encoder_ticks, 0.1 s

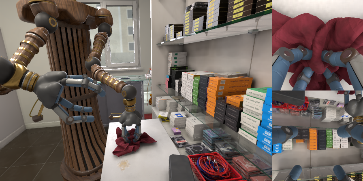R joints 74 41 -63 88 94 -78 -110, 729 -391 1114, 44 76 -47, -44 64 63, 109, tips 0 -65 179, 64 0 179, 0 64 179, -64 0 179. L joints -64 51 84 57 -54 -74 4, 661 -120 795, 0 0 -100, -100 0 0, 20, tips 0 20 179, 24 0 180, 0 -20 181, -23 1 181. Torso joints 517. Camera 1159 -672 1273, -61 75 -24, 78 62 -4
2892,2519,1333,3044,3113,1162,797,109,0,-65,179,64,0,179,0,64,179,-64,0,179,1318,2629,3004,2698,1439,1206,2093,20,0,20,179,24,0,180,0,-20,181,-23,1,181,517

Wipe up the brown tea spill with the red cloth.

2892,2519,1333,3044,3113,1162,797,110,0,-65,179,65,0,179,0,65,179,-65,0,179,1318,2628,3004,2697,1440,1208,2093,6,0,19,179,20,0,179,0,-15,179,-18,0,179,517
